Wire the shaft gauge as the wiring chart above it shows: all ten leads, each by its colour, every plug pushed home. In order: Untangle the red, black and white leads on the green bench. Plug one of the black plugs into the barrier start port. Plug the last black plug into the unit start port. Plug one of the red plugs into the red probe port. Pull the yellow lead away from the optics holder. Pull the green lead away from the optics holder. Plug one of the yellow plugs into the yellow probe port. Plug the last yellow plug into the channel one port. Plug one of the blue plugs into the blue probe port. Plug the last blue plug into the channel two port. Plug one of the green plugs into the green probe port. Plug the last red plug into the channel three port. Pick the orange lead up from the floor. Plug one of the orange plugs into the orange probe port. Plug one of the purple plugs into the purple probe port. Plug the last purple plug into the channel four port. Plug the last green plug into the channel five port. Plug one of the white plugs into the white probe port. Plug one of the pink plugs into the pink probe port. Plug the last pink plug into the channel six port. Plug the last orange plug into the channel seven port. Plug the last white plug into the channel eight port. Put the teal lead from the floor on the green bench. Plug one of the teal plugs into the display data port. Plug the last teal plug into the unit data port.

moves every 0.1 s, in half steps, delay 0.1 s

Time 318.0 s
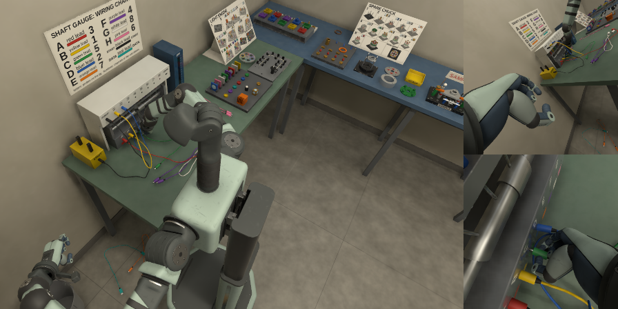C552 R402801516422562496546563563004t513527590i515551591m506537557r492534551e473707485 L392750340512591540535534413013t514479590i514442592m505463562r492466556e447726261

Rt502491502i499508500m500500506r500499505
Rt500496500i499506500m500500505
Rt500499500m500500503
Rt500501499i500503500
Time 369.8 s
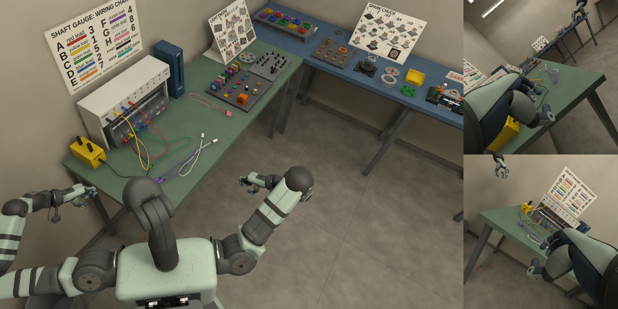C552 R538772418458591499425466556013t514521591i514558592m505537563r492534555e567687372 L388772396541591511444534424013t514479590i514442592m505463562r492466556e350748307

R500542498e500544500 L500542498e500542502
R500542498e500544502 L500544498e500542502
R502540498e500544502 L500542498e500540502
R502542498e500544502 L500542498e500540500
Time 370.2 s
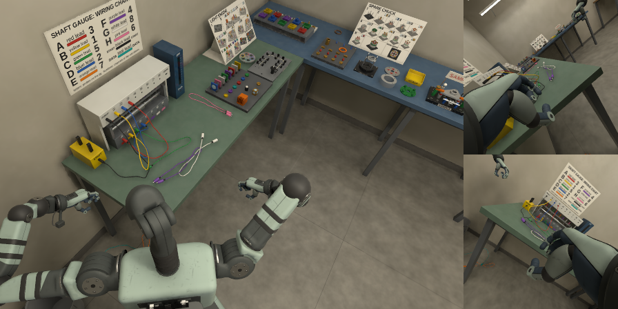C552 R538781418458591499425465556013t514521591i514558592m505537563r492534555e567696372 L388781396541591511444534424013t514479590i514442592m505463562r492466556e350757307

R500542498e500544500 L500540498e500542502
R500544498e500546500 L500542498e500544502
R500546498e500548502 L500544498e500544500
R500544498e500546500 L500544498e500544500
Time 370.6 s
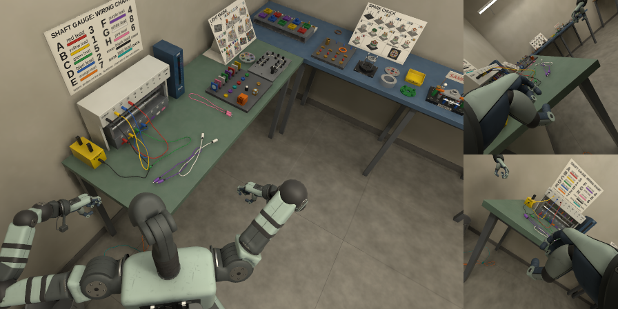C552 R538790418458591499425466556013t514521591i514558592m505537563r492534555e567706372 L388790396541591511444534424013t514479590i514442592m505463562r492466556e350766307

R500544498e502546500 L502544498e500544502
R500542498e502544502 L502542498e500544500
R502540498e500542502 L500538498e500540500
R502538498e498540500 L500538498e500538500
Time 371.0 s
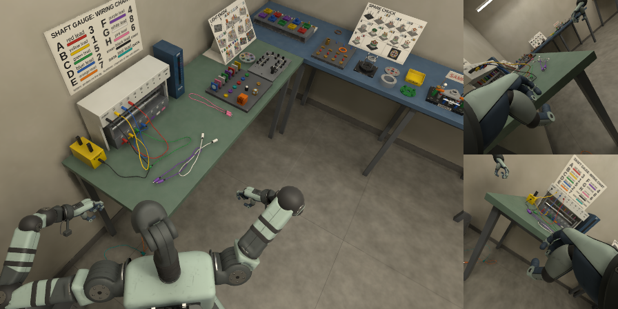C552 R538800418458591499425465556013t514521591i514558592m505537563r492534555e567715372 L388800396541591511444534424013t514479590i514442592m505463562r492466556e350775307

R500542498e500544500 L500542498e500540500
R500544498e500544500 L500544498e500544500
R500544498e502546502 L500544498e500544500
R500542498e500544502 L500542498e500542500
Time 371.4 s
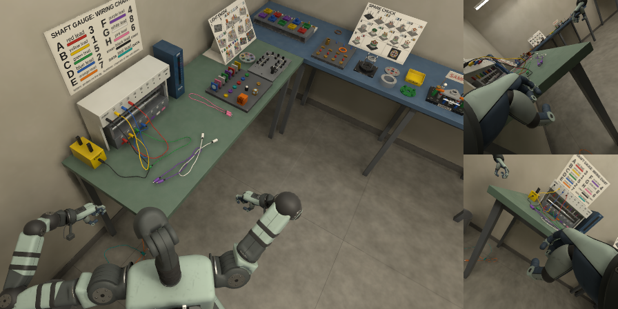C552 R538807418458591499425466556013t514521591i514558592m505537563r492534555e567722372 L388807396541591511444534424013t514479590i514442592m505463562r492466556e350782307

R500540498e500544500 L500540498e500542500
R500542498e500544500 L500542498e500542502
R500542498e500544500 L502540498e500542502
R500542498e500544502 L502542498e500542500
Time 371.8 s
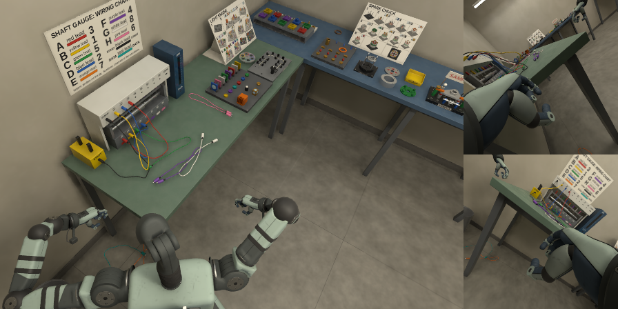C552 R538816418458591499425466556013t514521591i514558592m505537563r492534555e567731372 L388816396541591511444534424013t514479590i514442592m505463562r492466556e350791307

R500542498e500544502 L500542498e500542500
R502544498e502544502 L500544498e500542500
R502540498e500542500 L500540498e500540500
R500540498e500542500 L500540498e500540500
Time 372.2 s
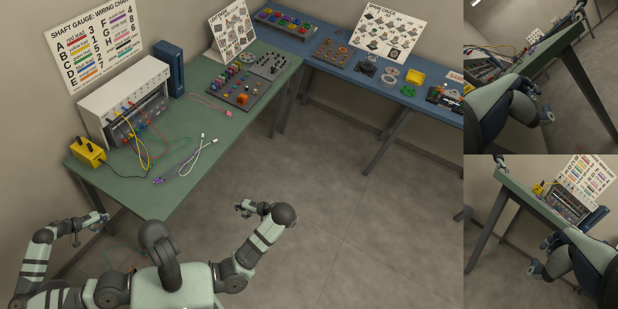C552 R538826418458591499425466556013t514521591i514558592m505537563r492534555e567742372 L388827396541591511444534424013t514479590i514442592m505463562r492466556e350802307

R500540498e500542500 L500540498e500540502
R500542498e500542502 L500540498e500540502
R500540498e500542502 L500540498e500540500
R500538498e500542500 L500538498e500540500
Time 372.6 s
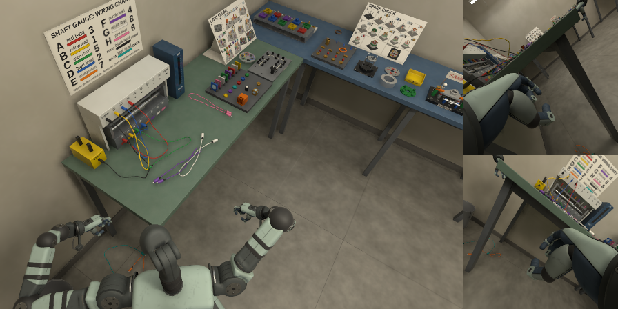C552 R538834417458591499425466556013t514521591i514558592m505537563r492534555e567748372 L388834396541591511444534424013t514479590i514442592m505463562r492466556e350809307

R500540498e500542500 L500540498e500542502
R500542498e500544500 L502540498e500540502
R500540500e500544500 L502540498e500542502
R502534500e498540498 L500536498e500540502
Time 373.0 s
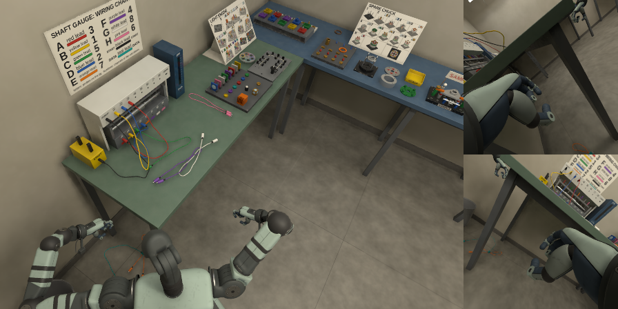C552 R538844417458591499425466556013t514521591i514558592m505537563r492534555e567759372 L388844396541591511444534424013t514479590i514442592m505463562r492466556e350820307

R502528498e497536495 L500528498e500536502
R500524498e498528498 L500522498e500526502
R500516498e500518500 L500514498e500518502
R500508498e500510502 L500508500
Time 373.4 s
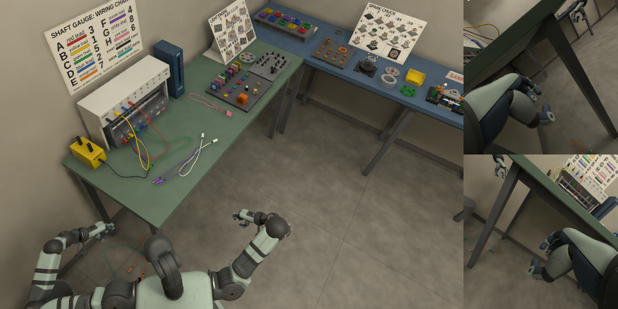C552 R538849417458591499425466556013t514521591i514558592m505537563r492534555e567764371 L388849396541591511444534424013t514479590i514442592m505463562r492466556e350825307

Re500504502
hold
hold
hold
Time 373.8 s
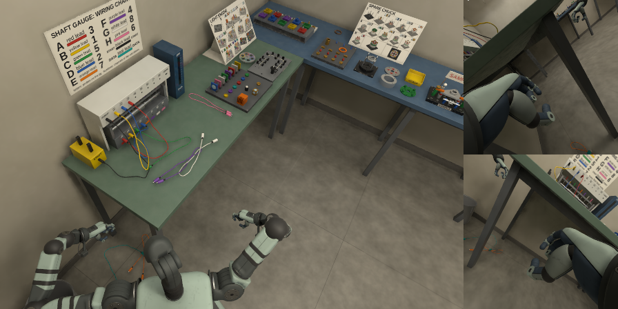C552 R538850417458591499425466556013t514521591i514558592m505537563r492534555e566765371 L388850396541591511444534424013t514479590i514442592m505463562r492466556e350826308

hold
R500502500
R500506500 L500504498
R502512498e500514500 L500512498e500512500
R502518498e500522498 L500520498e500520500
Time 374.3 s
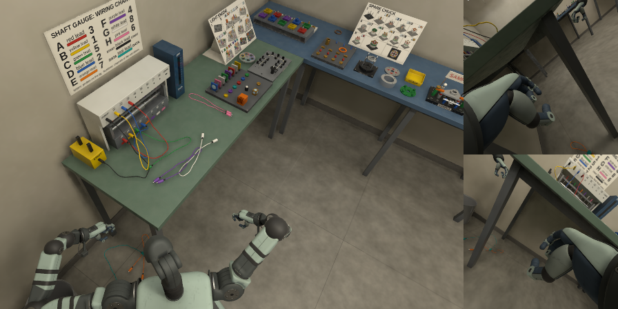C552 R538851418458591499425466556013t514521591i514558592m505537563r492534555e567766372 L388851396541591511444534424013t514479590i514442592m505463562r492466556e350827307

R500524498e500528498 L500524498e500528502
R500530498e500532500 L502528498e500532502
R500538498e500540500 L500538498e500538500
R500544498e502546502 L500544498e500542500
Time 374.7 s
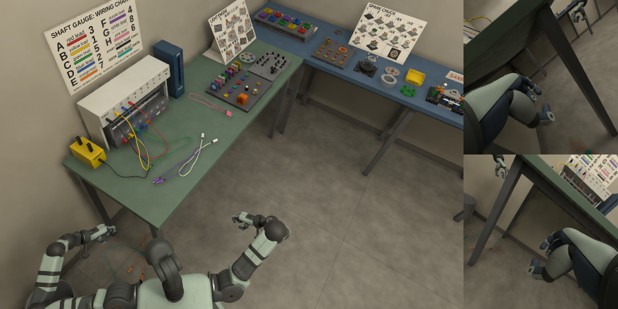C552 R538857417458591499425466556013t514521591i514558592m505537563r492534555e567771372 L388857396541591511444534424013t514479590i514442592m505463562r492466556e350832308

R500550500e503548505 L500550500e500544500
R500554500e503550507 L500552500e500544500
R500550498e501548504 L500550498e500544500
R500542498e500544500 L500542498e500542500
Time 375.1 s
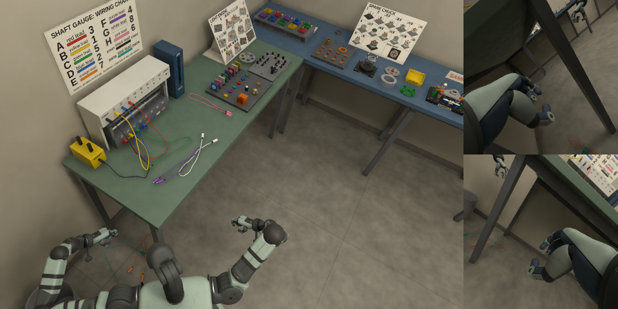C552 R538867418458591499425466556013t514521591i514558592m505537563r492534555e567780372 L388867396541591511444534424013t514479590i514442592m505463562r492466556e350841307

R500542498e500544500 L500542498e500542500
R500544498e500546502 L502544498e500544500
R500544498e500546502 L502544498e500544500
R500542500e500544500 L500542498e500542502
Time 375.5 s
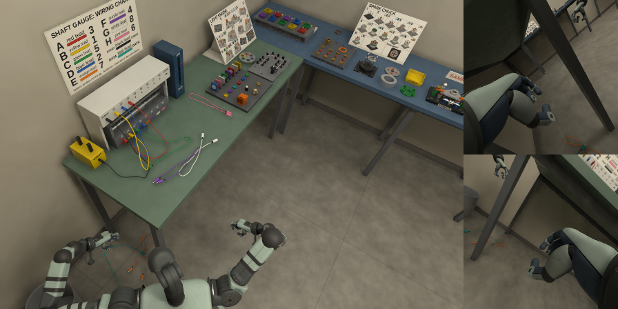C552 R538878417458591499425465556013t514521591i514558592m505537563r492534555e567792372 L388878396541591511444534424013t514479590i514442592m505463562r492466556e350852307

R500542500e500544500 L500540498e500542502
R500542500e500544500 L500542500e500542502
R500540498e500544500 L500540500e500542502
R500544498e500544500 L500544498e500544500
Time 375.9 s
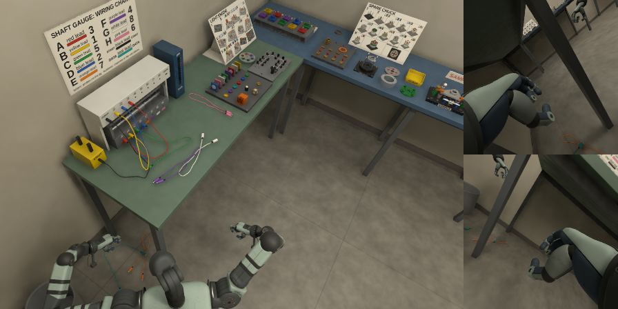C552 R538887418458591499425466556013t514521591i514558592m505537563r492534555e567801372 L388887396541591511444534424013t514479590i514442592m505463562r492466556e350861307

R500542498e500544500 L500542498e500544500
R500546498e502546502 L500546498e500544500
R502544498e500544502 L500542500e500542500
R502542500e500544502 L500542500e500542500
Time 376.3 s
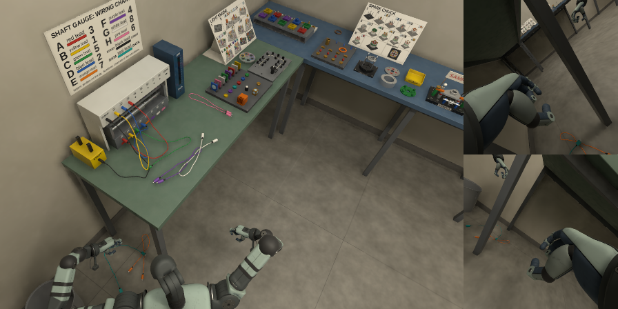C552 R538896417458591499425466556013t514521591i514558592m505537563r492534555e567810372 L388896396541591511444534424013t514479590i514442592m505463562r492466556e350871307

R500540500e500542500 L500540498e500542502
R500540498e500542500 L500540498e500542500
R500540498e500542500 L500540498e500540500
R500540500e500542500 L500540500e500540500
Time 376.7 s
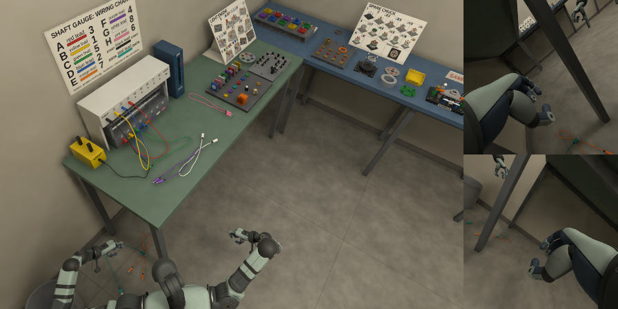C552 R538905417458591499425465556013t514521591i514558592m505537563r492534555e567819372 L388905396541591511444534424013t514479590i514442592m505463562r492466556e350879307

R500540500e500542500 L500540500e500540502
R500544498e500544502 L500542500e500542500
R500542498e500544502 L502542498e500542500
R500540498e500542500 L502540498e500542500
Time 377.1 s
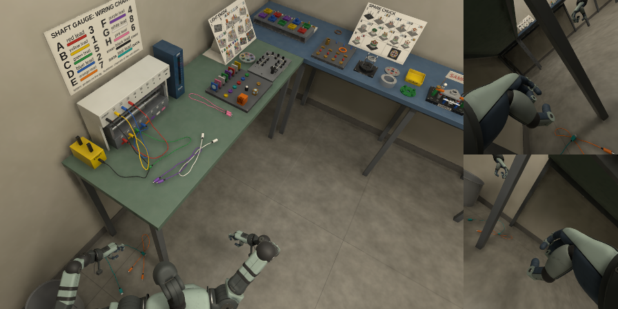C552 R538912417458591499425466556013t514521591i514558592m505537563r492534555e567826372 L388913396541591511444534424013t514479590i514442592m505463562r492466556e350886307

R500542500e500542500 L500540498e500542500
R500542500e500544500 L500540498e500542500
R500542500e500544500 L500542500e500544500
R500540498e500544500 L500542500e500542502
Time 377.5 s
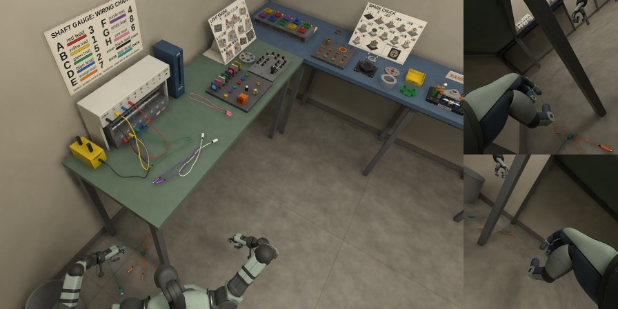C552 R538922418458591499425466556013t514521591i514558592m505537563r492534555e567837372 L388922396541591511444534424013t514479590i514442592m505463562r492466556e350897307

R500542498e500544500 L500542500e500542500
R500544498e500546502 L500544498e500544500
R500546500e500546502 L500544498e500546500
R500544500e500546500 L500544500e500544500
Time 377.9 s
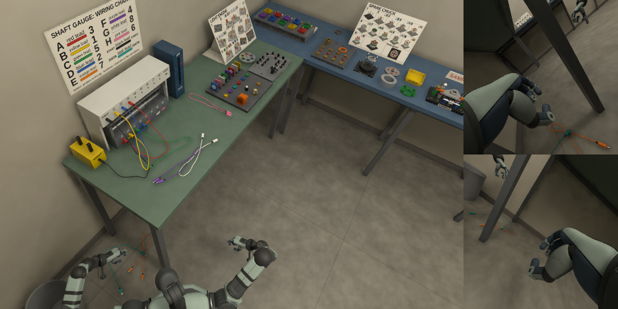C552 R538932417458591499425466556013t514521591i514558592m505537563r492534555e567846372 L388932396541591511444534424013t514479590i514442592m505463562r492466556e350906307

R502544500e500546500 L500544500e500544500
R502546498e502546500 L500544498e500546500
R500544498e500544500 L500542498e500544500
R498540500e500542500 L500540500e500542502
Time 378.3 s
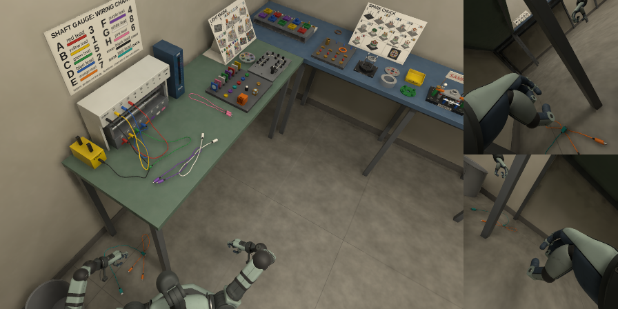C552 R538940417458591499425466556013t514521591i514558592m505537563r492534555e567853372 L388940396541591511444534424013t514479590i514442592m505463562r492466556e350914307

R500538500e498540500 L500540500e500542502
R500534500e498538498 L500534500e500540502
R500528498e497534495 L500528498e500536502
R500520498e499524496 L500518498e500526502
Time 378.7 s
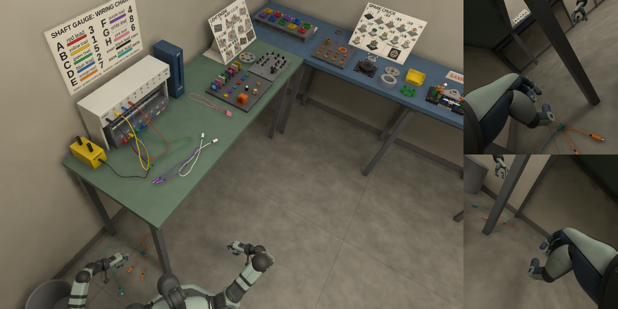C552 R538948417458591499425466556013t514521591i514558592m505537563r492534555e567863372 L388948396541591511444534424013t514479590i514442592m505463562r492466556e350924308

R502512500e500516500 L500512500e500514500
R502506500e500508502 L500506500
hold
hold
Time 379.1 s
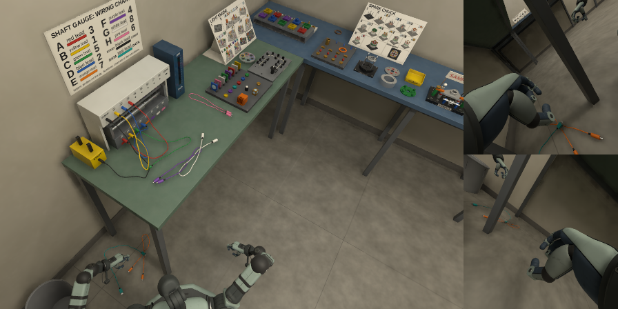C552 R538950417458591499425466556013t514521591i514558592m505537563r492534555e567865371 L388950396541591511444534424013t514479590i514442592m505463562r492466556e350926308

L504514503496508499500
L507530507492516500500
L510546510488524500500
L514556513486530499500
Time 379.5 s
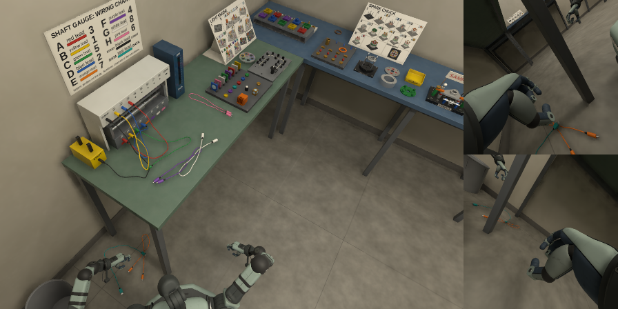C552 R538950417458591499425466556013t514521591i514558592m505537563r492534555e567865371 L389955397541591502437531429013t514479590i514442592m505463562r492466556e348919312

L514562513484534501500
L513564515483534503500
L515566515483534503500
L516566513485534505500
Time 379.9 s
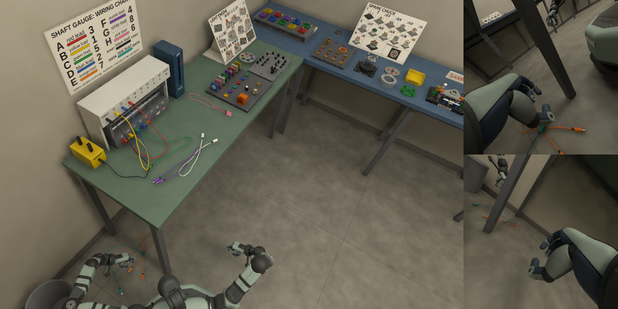C552 R538950417458591499425466556013t514521591i514558592m505537563r492534555e567865371 L392967399539591483422523441013t514479590i514442592m505463562r492466556e349907326

L516566513485534505500
L515566515484534507500
L517566516484536507500
L518564514486536509500
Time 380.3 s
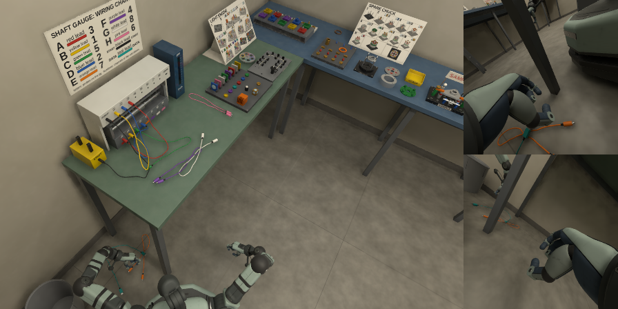C552 R538950417458591499425466556013t514521591i514558592m505537563r492534555e566865371 L395983402527589462408512464013t514479590i514442592m505463562r492466556e359903356

L518566514486534509500
L516566513488534510500
L516566511490532510500
L515564509490526508500
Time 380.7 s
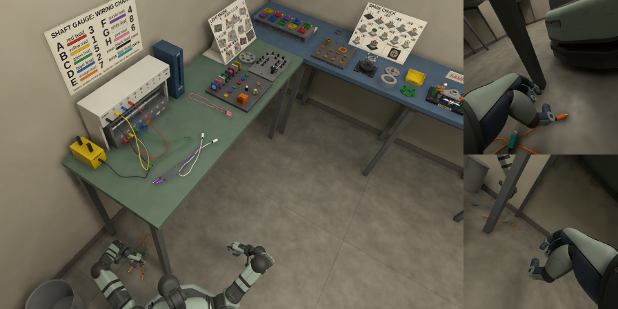C552 R538950417458591499425466556013t514521591i514558592m505537563r492534555e566865371 L398997404510585449401503487013t514479590i514442592m505463562r492466556e373910374

L509566506495518507500
L506566503497510504500
L502554502500504502500
L500540500
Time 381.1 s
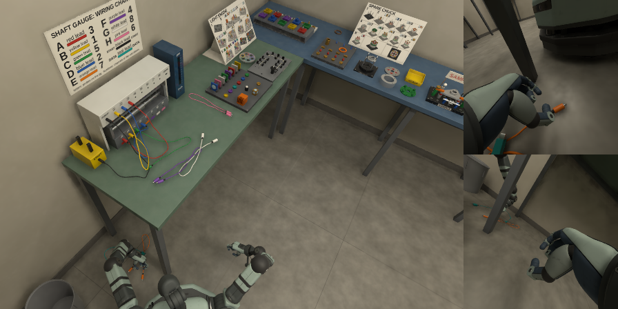C552 R538950417458591499425466556013t514521591i514558592m505537563r492534555e566865371 L399999405503584445400500496013t514479590i514442592m505463562r492466556e380918380

L500520500
hold
hold
hold
hold
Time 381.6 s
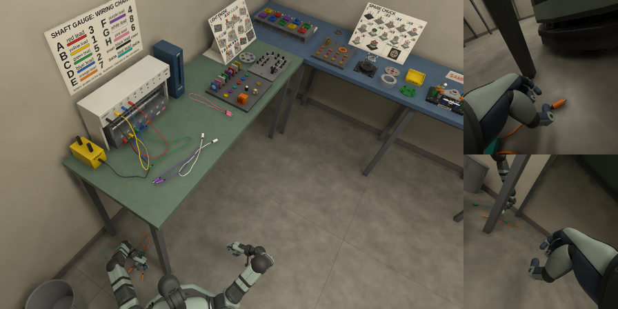C552 R538950417458591499425465556013t514521591i514558592m505537563r492534555e567865371 L399999405502584446400500496013t514479590i514442592m505463562r492466556e382924381

L498498500
L498498502
hold
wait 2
L504514491
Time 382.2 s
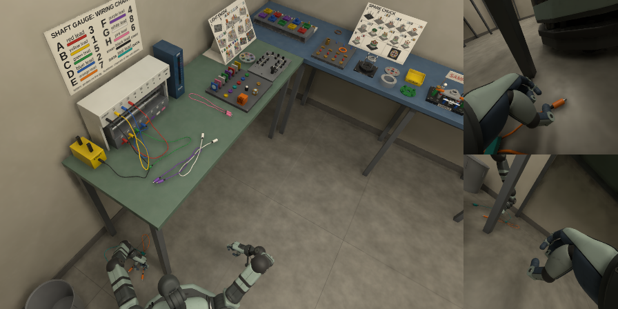C552 R538950417458591499425465556013t514521591i514558592m505537563r492534555e567865371 L399999405502584446400500496013t514479590i514442592m505463562r492466556e382924381

L508530481498500500500
L509542475496500499500
L509544475
L506542481
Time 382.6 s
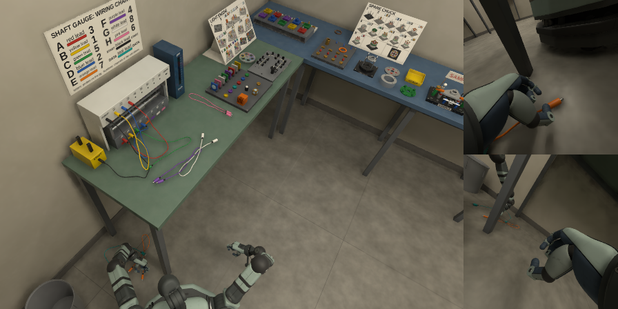C552 R538950417458591499425465556013t514521591i514558592m505537563r492534555e567865371 L400999402502583444400500496013t514479590i514442592m505463562r492466556e383929381

L502534488500500500500
L501524494
L501518496
L500510498
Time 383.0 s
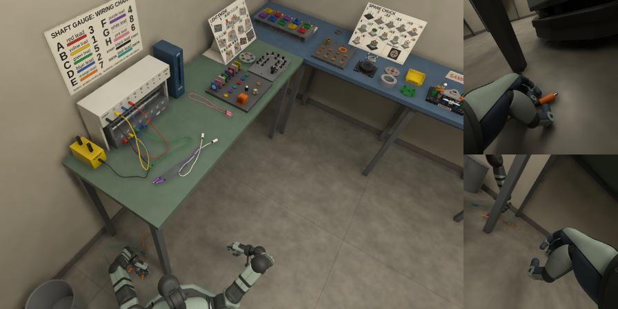C552 R538950417458591499425465556013t514521591i514558592m505537563r492534555e567865371 L401999400502583444400500496013t514479590i514442592m505463562r492466556e384934380

hold
hold
Lt500497500i500503500
L500500498t500495500i500505500
hold
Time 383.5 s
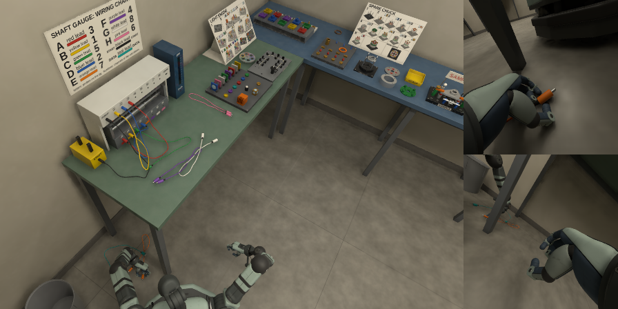C552 R538950417458591499425465556013t514521591i514558592m505537563r492534555e567865371 L401999400502583444400500496012t515478590i514443591m505463562r492466556e384934380

Li501505500
L498498500i501505500
Lt500498500
Lt500498500i500505500
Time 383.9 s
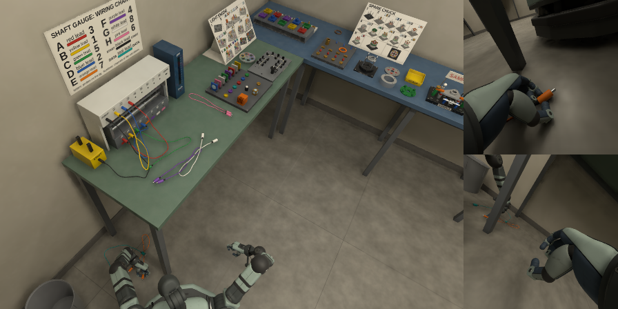C552 R538950417458591499425465556013t514521591i514558592m505537563r492534555e567865371 L401999399502583444400500496006t515474590i515448591m505463562r492466556e384934380

Lt500502500i499500500
L500488500t500497498i500504498m501500499r500500499
L500476498t501492496i502508495m501500497r500500497
L500462500t501489495i502511494
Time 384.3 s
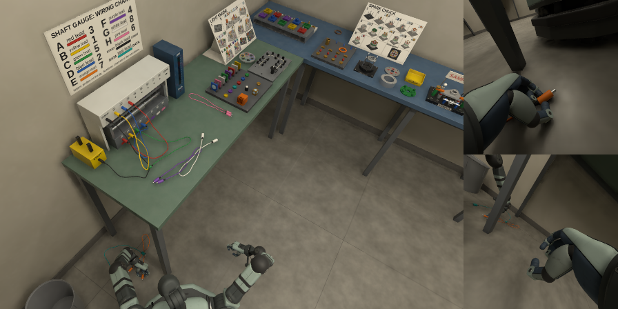C552 R538950417458591499425466556013t514521591i514558592m505537563r492534555e567865371 L401999399502583444400500496004t515474590i515451591m505463562r492466555e383931380

L500458500i502509495m500500497r500500497
L500470500i502509496m500500497
Lr500500498
Lm500500497r500500498
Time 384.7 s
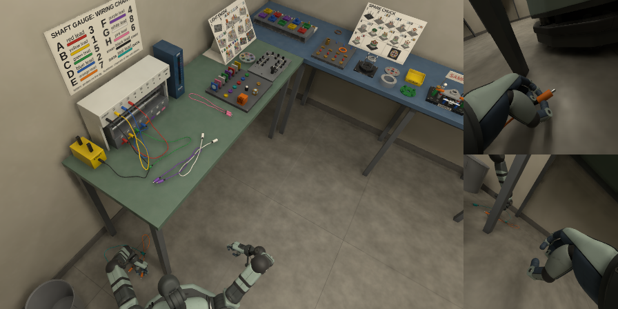C552 R538950417458591499425465556013t514521591i514558592m505537563r492534555e567865371 L401999399502583444400500496002t515472589i517452591m506463558r492466552e381925380

L500498500r500500498
hold
L503498494t502488494i501512492m500500498r500499498
L507500483500498500500t502487494i501513492
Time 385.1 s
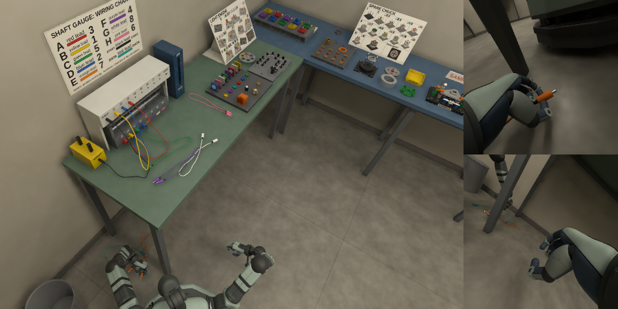C552 R538950417458591499425465556013t514521591i514558592m505537563r492534555e567865371 L401999399502583444400500496002t514472589i517452591m506463555r492466550e381925380

L514502470498492500500t502486494i502514492m500499498
L521502457498488500500r500499499e466492477
L523502447498486500500e457492467
L525502444500486500500
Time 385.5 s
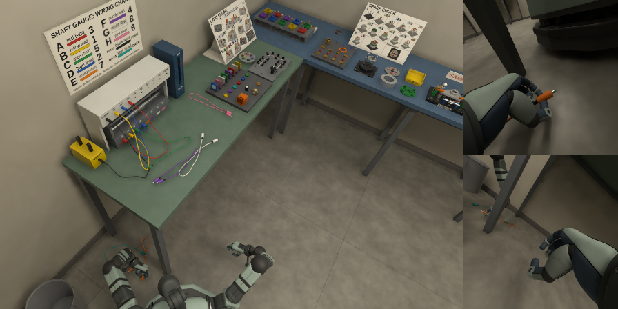C552 R538950417458591499425465556013t514521591i514558592m505537563r492534555e567865371 L404999394505582443400500491002t514472589i515452591m506462553r492465548e377924377

L525502444498486500500
L525502444498484500500
L523502443498484500500
L523498443498482500500
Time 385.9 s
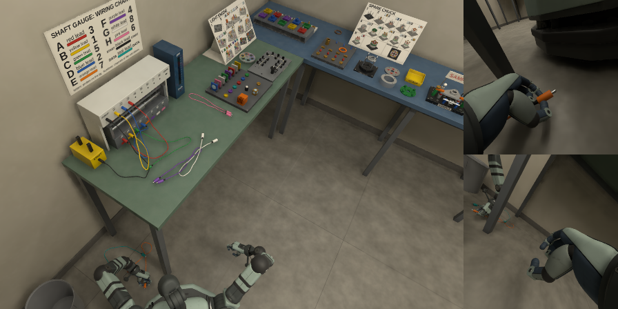C552 R538950417458591499425465556013t514521591i514558592m505537563r492534555e567865371 L409999382511582443402500480002t514472590i515452591m506462553r492465547e368922370

L520492441494480499500
L512482437491474496500
L504474436487470495500e450500423
L501466435485468493500
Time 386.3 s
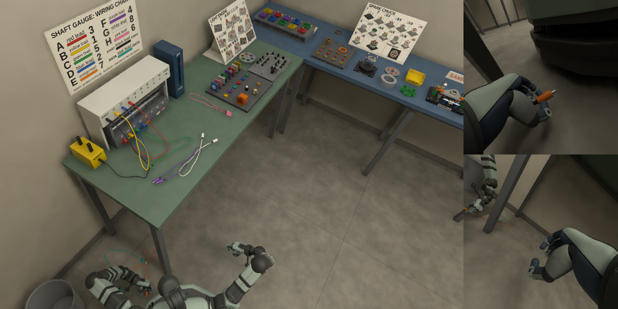C552 R538950417458591499425465556013t514521591i514558592m505537563r492534555e567865371 L414999368523578442407500463002t514472590i515452591m506462553r492465547e357921355

L499456443483468491500
L496442460482470490500
L492430480484474489500
L489418496484478489500
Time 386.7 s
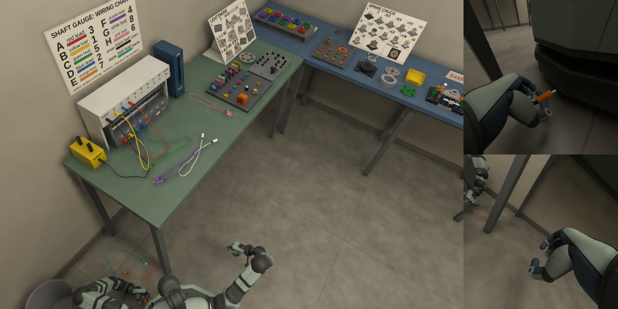C552 R538950417458591499425465556013t514521591i514558592m505537563r492534555e567865371 L414999358541569440417500444002t514472590i515452591m506462553r492465547e350918336

L486410508484480489500
L487406514484480487500
L487406514484480487500
L487408512484482487500
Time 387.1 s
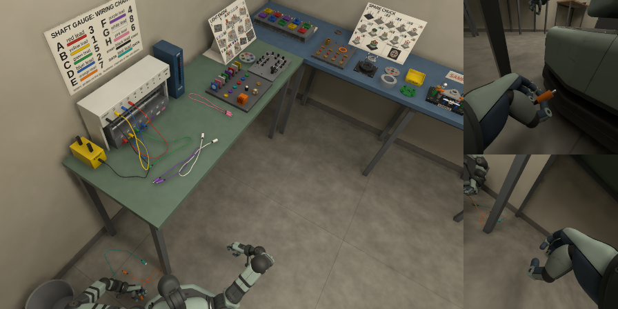C552 R538950417458591499425465556013t514521591i514558592m505537563r492534555e567865371 L412988360556559441427500431002t514472590i515452591m506462553r492465547e348918319

L487408512487482485500
L487408512487480485500
L487408512487480485500
L487410512487482485500
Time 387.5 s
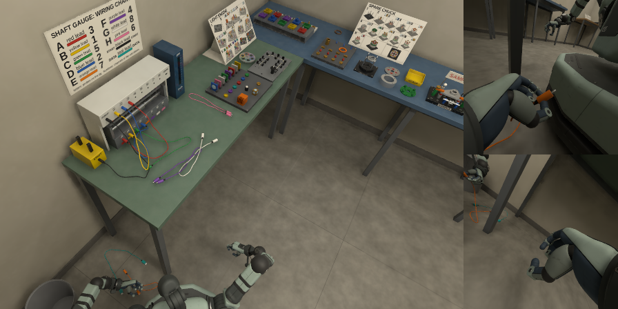C552 R538950417458591499425465556013t514521591i514558592m505537563r492534555e567865372 L410968362569547445438500422002t514472590i515452591m506462553r492465547e350925306

L488416510489484486500
L491430506492486486500
L493452505496490491500
L497476504497494495500
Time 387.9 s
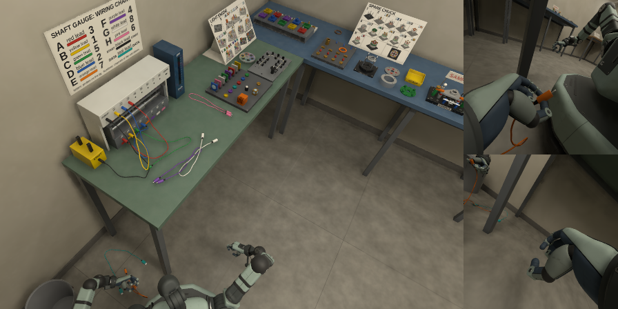C552 R538950417458591499425465556013t514521591i514558592m505537563r492534555e567865372 L408952364579536450447500415002t514472590i515452591m506462553r492465547e352930300

Lt502486493r500499499
hold
hold
hold
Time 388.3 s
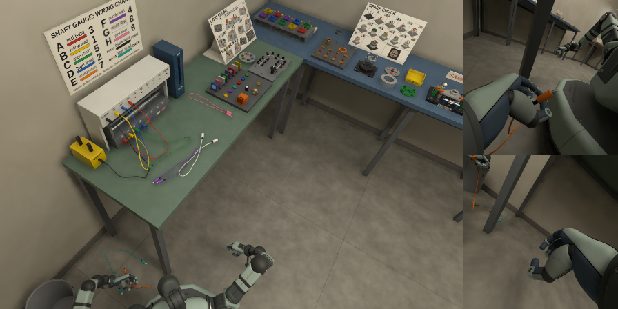C552 R538950417458591499425466556013t514521591i514558592m505537563r492534555e567865372 L407950364580534451448500415002t514472590i515452591m506462553r492464547e352930299

hold
hold
hold
hold
